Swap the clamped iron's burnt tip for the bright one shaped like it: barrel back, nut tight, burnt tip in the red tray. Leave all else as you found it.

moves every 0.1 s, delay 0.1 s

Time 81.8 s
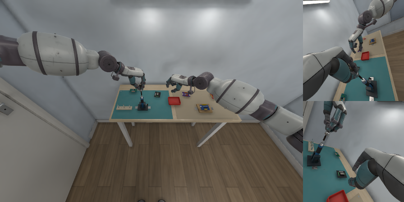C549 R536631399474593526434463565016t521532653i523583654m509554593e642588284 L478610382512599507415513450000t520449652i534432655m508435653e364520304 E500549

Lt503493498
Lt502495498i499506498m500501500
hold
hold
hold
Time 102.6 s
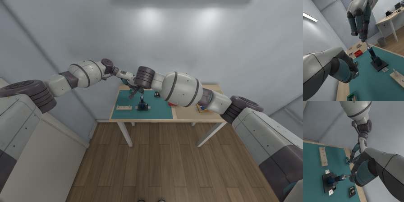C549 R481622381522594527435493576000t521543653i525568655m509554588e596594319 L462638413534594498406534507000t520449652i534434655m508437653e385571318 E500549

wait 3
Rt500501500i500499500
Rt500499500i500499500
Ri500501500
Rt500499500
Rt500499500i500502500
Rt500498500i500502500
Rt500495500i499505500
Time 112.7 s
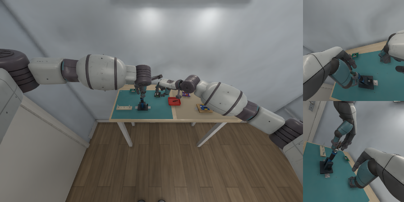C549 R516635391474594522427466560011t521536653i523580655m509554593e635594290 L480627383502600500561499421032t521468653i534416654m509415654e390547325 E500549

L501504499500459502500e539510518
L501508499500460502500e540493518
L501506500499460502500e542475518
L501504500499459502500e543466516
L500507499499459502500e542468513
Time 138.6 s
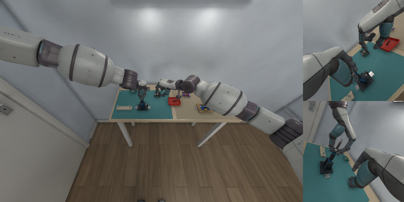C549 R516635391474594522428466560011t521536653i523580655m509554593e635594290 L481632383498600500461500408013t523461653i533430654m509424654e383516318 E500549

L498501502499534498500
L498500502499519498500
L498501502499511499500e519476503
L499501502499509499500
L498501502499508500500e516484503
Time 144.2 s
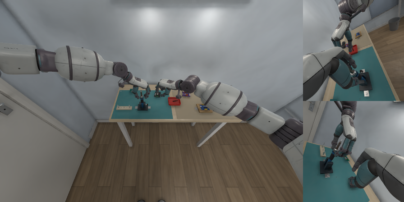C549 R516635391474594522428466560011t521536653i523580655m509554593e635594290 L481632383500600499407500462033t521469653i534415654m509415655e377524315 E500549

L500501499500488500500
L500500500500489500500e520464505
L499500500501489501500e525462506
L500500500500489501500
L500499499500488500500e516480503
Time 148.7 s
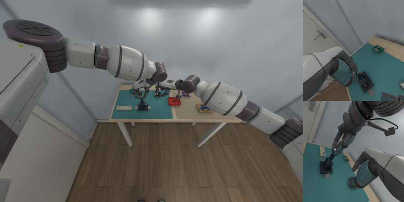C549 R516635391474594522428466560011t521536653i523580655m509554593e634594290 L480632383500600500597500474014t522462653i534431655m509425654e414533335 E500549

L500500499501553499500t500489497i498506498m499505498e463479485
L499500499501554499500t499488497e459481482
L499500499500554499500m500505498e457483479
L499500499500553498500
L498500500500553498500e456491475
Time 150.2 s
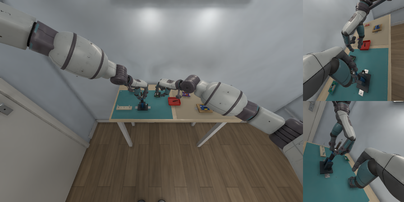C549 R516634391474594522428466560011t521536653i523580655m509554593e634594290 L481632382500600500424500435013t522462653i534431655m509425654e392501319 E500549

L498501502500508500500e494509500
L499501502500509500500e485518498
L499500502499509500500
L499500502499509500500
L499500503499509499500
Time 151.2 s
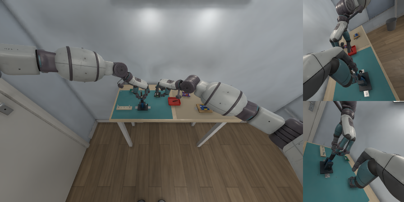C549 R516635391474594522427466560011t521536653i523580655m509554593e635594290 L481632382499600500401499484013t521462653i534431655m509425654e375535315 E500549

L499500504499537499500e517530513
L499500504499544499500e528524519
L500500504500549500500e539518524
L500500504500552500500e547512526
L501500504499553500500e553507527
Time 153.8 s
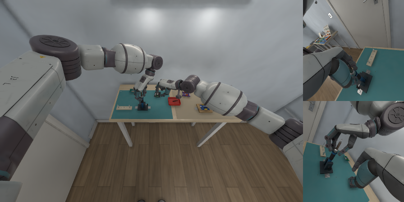C549 R516635391474594522428466560011t521536653i523580655m509554593e634594290 L481633383500600500552500585031t520468653i534418655m509415654e420543337 E500549

L500499500501451500500t501501501i500496500m500500501e478511494
L499500500500446500500t501499500i500502500e469509491
L499499500500445500500
L499500500500444500500e453506484
L499499500500444499500e448499479
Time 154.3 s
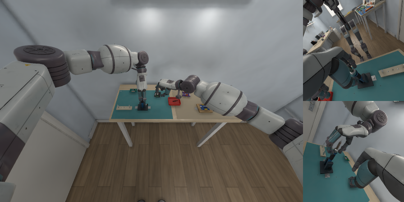C549 R516635391474594522428466560011t521536653i523580655m509554593e635594290 L481632383498600500457499590033t521468653i534415654m509415655e403548331 E500549

L499498500500445499500
L499499499501445499500e446494473
L500500498501448498500e451488473
L500499499501451498500
L500498500501458499500e472477481
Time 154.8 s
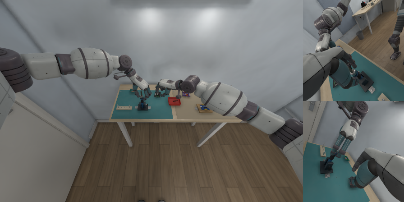C549 R516634391474594522428466560011t521536653i523580655m509554593e635594290 L481632383498600500401498514033t521468653i534415654m509415655e379542318 E500549

L501500499501465499500
L501499499501469499500e493466493
L501500499501472499500
L500499500501479500500
L500500499500485500500
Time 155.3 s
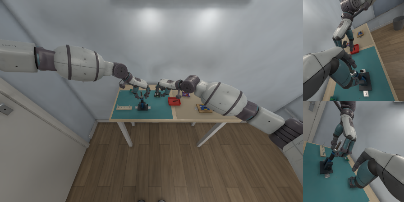C549 R516635391474594522428466560011t521536653i523580655m509554593e634594290 L481633383500600500408500462033t521468653i534415654m509415655e376528315 E500549

L500500499500488500500e515468504
L500501499501489500500
L500500500501488501500e526460506
L500499500500488501500
L500500499500489500500
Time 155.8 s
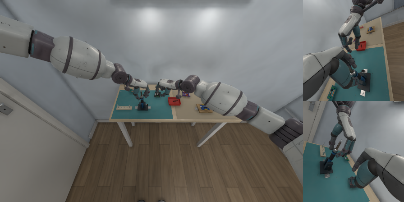C549 R516635391474594522428466560011t521536653i523580655m509554593e634594290 L480632383500600500420500440033t521468653i534415654m509415655e387506318 E500549

L500501499500489500500e495504499
L499500501500488500500
L499499501500481500500
L500500501500471501500e475543495
L500499502501465501500e486536499
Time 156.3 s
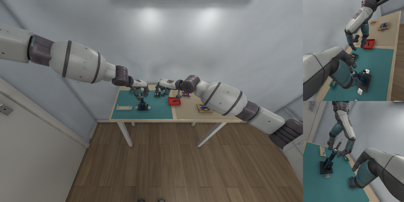C549 R516635391474594522427466560011t521536653i523580655m509554593e635594290 L481633382500600499445499417033t521469653i534415654m509415655e379518316 E500549

L501498502501460501500e501526506
L501498501501453501500e517518514
L501501500501448501500e532515522
L500501500501446502500e540513525
L500502499500445502500e546514526
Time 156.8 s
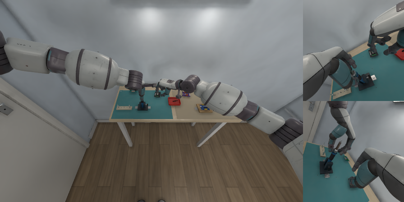C549 R516635391474594522427466560011t521536653i523580655m509554593e634594290 L480632383501600500530500405033t521469653i534415654m509415655e388529324 E500549

L501500500499444502500e547514524
L501501499499445502500e549513522
L501501499499445503500e547512519
L501501500498445503500e541517515
L501502499498445502500e539509512
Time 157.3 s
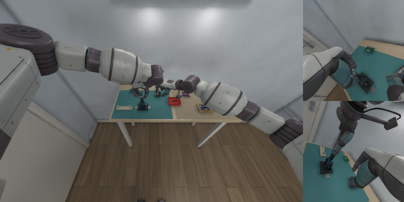C549 R516635391474594522428466560011t521536653i523580655m509554593e634594290 L480632383501600501597499478033t521468653i534415654m509415655e410537334 E500549

L501501499498457502500e532494508
L501499499499479501500
hold
L500499499
hold
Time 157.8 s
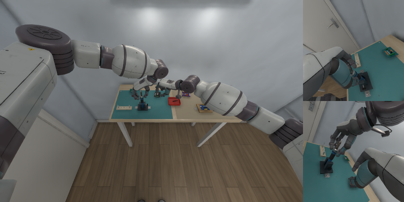C549 R516635391474594522428466560011t521536653i523580655m509554593e634594290 L480632383500600501599500517033t521469653i534415654m509415655e418536336 E500549

hold
Li500501500m500502499
Lt500496500i500504500m500506499
Li500504500m500505500
Lt500496500i500504500m500504500
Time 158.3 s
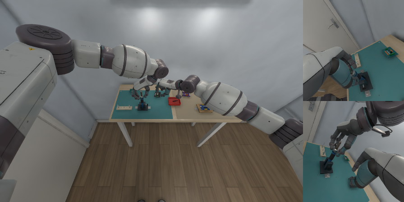C549 R516635391474594522428466560011t521536653i523580655m509554593e634594290 L481632383500600500599500517026t522466653i534418654m509420654e418536336 E500549

Lt500497500i500504500m500504500
Lt500497500i500504500m500505500
Lt500497500i500505500m500504500
Lt500501500i500505500m500499500
Li500505500m500499500
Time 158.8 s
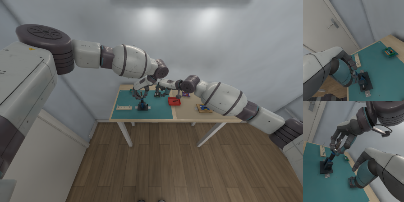C549 R516635391474594522428466560011t521536653i523580655m509554593e634594290 L481632383500600500599500517018t522463653i534425655m509423655e418536336 E500549

Li500505500
Li500505500
Li500505500
Lt500498500i499501500m500501500
Lt500494499i499502499m500503499
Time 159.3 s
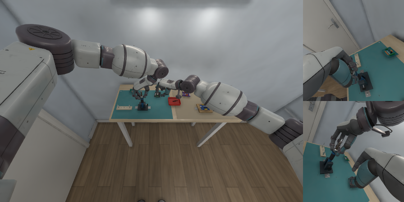C549 R516635391474594522428466560011t521536653i523580655m509554593e635594290 L480632383500600500599500517017t522464653i534430655m509423655e418536336 E500549

L501500500500503500500
L500500500500522500500t500494499i499504499m500504499e494488498
L500500500500543499500t500494499
L500500499500552499500t500493498i499505498m500505498e475477491
L500500498500553499500t500491498
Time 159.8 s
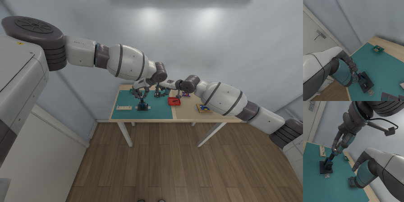C549 R516635391474594522428466560011t521536653i523580655m509554593e634594290 L481632383500600500594500465014t522462653i533431655m509425654e412529334 E500549

L500500499500553499500t499489497i499505498e466479486
L499501499500554499500t499488497i499506498m500505498e459480482
L499500498500554498500e456485479
L498500499500554498500e453489476
L498500499500554498500e455491475
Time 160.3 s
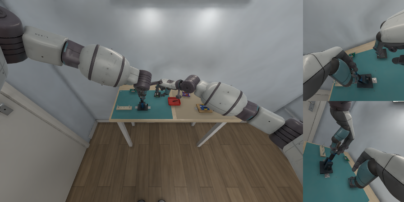C549 R516635391474594522428466560011t521536653i523580655m509554593e634594290 L481632383499600499520500402013t523462653i534431654m509425654e392519325 E500549

L498500499500553498500e464488477
L498501500500548498500
L498501500499544498500e494476490
L498501501499535498500t497488496e512467498
L498501501499522498500
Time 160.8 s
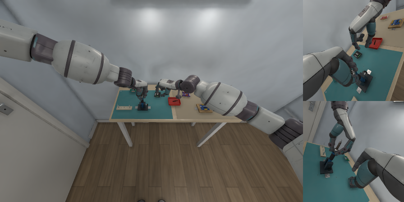C549 R516635391474594522427466560011t521536653i523580655m509554593e635594290 L481632383498600500443499418013t524461653i534431655m509425654e384512318 E500549

L498501502499513498500
L498501502499509499500e516484503
L498501502499508500500e511489502
L498501502499508500500e508494502
L498501502500509500500e502500501
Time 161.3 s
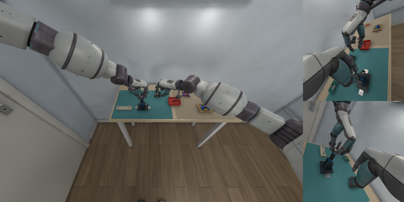C549 R516634391474594522428466560011t521536653i523580655m509554593e634594290 L481632383500600500424500435013t523461653i534431655m509425654e392501319 E500549

L498501502500509500500e494506499
L499501502500509500500e487518499
L500501502500509500500t496489497
L499501502499509499500
L498501503499509499500
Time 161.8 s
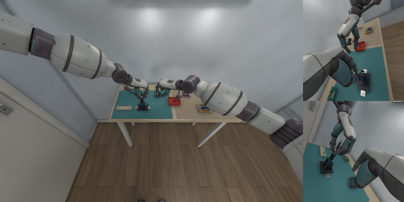C549 R516634391474594522428466560011t521536653i523580655m509554593e634594290 L481632382500600500414500449013t523462653i534431654m509426654e383512317 E500549

L498501503500513500500
L499500503500519500500
L498500503499524499500
L498500504499526499500e495540500
L499500504500529499500e505532505
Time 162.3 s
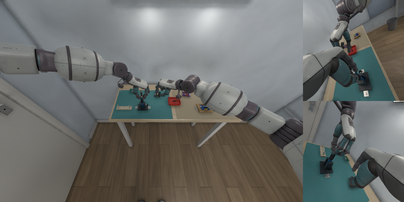C549 R516635391474594522427466560011t521536653i523580655m509554593e635594290 L481632382499600500401499483013t523461653i534431655m509425654e375534315 E500549

L499500504500536499500e515531511
L499500504499543499500e526527518
L500500505499548500500e538520524
L501500504499552500500e547514527
L501500503499554500500e553508527
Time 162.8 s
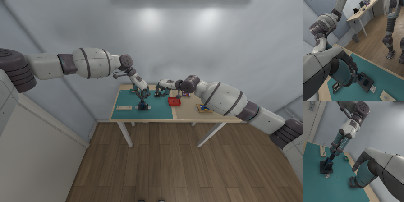C549 R516634391474594522427466560011t521536653i523580655m509554593e635594290 L481632382501600501420500560014t523461653i534428655m509425654e389546325 E500549

L500501503500554501500
L500501502500554501500e553499522
L500501502499554501500
L500501502500554501500t497490497i498512496m500503499e544492514
L500501501500554502500
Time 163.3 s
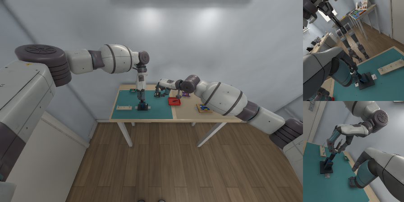C549 R516635391474594522427466560011t521536653i523580655m509554593e634594290 L481632383502600500509500600014t521460653i535426656m509425654e413546335 E500549

L499501502501554502500i498511497e527485507
L500501501501550501500i498509497m500506498
L500501501500532501500
L501501500500512501500
Li498504498
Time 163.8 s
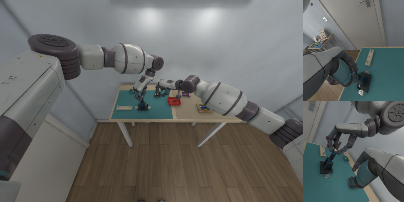C549 R516635391474594522428466560011t521536653i523580655m509554593e634594290 L480632383501600500570500572012t523460653i534432654m509424655e421542337 E500549

hold
Lt497492498i499504499m500505498
Lt499497499i500502499m500502499
Lt500501500i500501500m500499500
L501501500500499500500i500500499
Lt500501500i500499500m500499500e503497501
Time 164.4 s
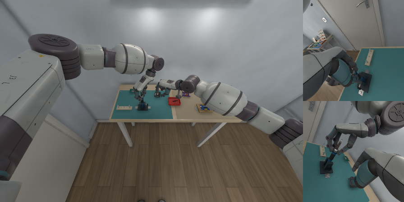C549 R516635391474594522428466560011t521536653i523580655m509554593e635594290 L480632383500600500569500572015t523462653i535430655m509423655e421542337 E500549

L500501500500497500500t500501500m500499500
L500500500500495500500t500503500i500497500m500497500
L500500500500492500500t499507500i500491500m500493500
L500500500500487500500t499508500i501484499m500492499
L500500500500470500500t499505501i499486500m500496500e492508498
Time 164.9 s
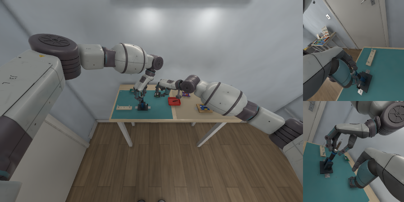C549 R516635391474594522428466560011t521536653i523580655m509554593e634594290 L481632383500600500559500581030t522468653i535420654m509416654e421542337 E500549

L500500500500454501500t500501500i499494500
L499500500500446501500t500499500i499501500e474512493
L498501500500445500500
L499499501500444499500i500502500e456506485
L499499500500448499500
